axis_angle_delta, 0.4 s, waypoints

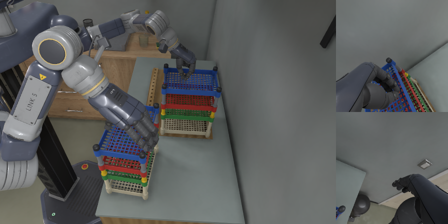R 560 -210 525, 0 0 -100, 100 0 0, 96, tips 15 -12 123, 21 106 124, 4 106 125, -13 107 122, -28 104 102. L 586 239 386, -1 -1 -100, -97 -25 1, 0, tips 16 -44 124, 24 -53 125, 7 -50 125, -10 -42 59, -22 -41 54. Base. Camera 733 -519 945, -19 68 -71, 95 30 4

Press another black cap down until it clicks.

right position: 0.1 0.0 -0.1; rotation: -0.08 0.95 0.30 0.1
left position: 10.1 2.6 0.1; rotation: 0.46 -0.89 0.05 0.5; gripper: 0.1; thumb: 0.0 -0.5 -0.2; index: -0.1 0.2 -0.1; middle: -0.1 0.2 -0.1; ring: -0.1 -0.2 -0.3; little: 0.0 -0.2 -0.3
base: 0.0 0.0 0.0
